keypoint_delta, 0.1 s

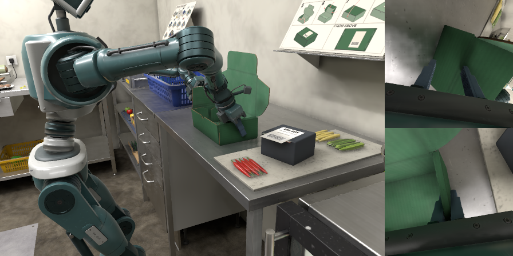R 159 365 992, 43 88 18, 39 0 -92, 8. L 47 324 1241, 42 60 -68, 36 -80 -47, 50. Base. Camera 402, -1 33 94, 100 4 0

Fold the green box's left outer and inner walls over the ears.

R500503499501500494498500502 L512481467498529512494523534 B500500500
